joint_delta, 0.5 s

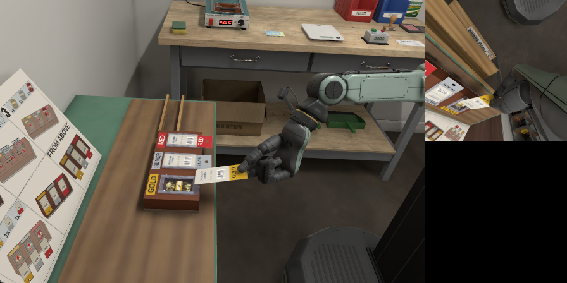R joints -10 -9 98 26 -54 164, 555 155 103, 87 44 -23, -32 15 -93, 0, tips 21 49 149, 22 64 150, 8 53 81, -13 50 72. Torso joints 832. Base. Camera 635 721 613, 0 -80 -61, -100 -4 5

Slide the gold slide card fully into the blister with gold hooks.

R485500501493503517500t500503499i500497499m500500500r500500500 B500500500
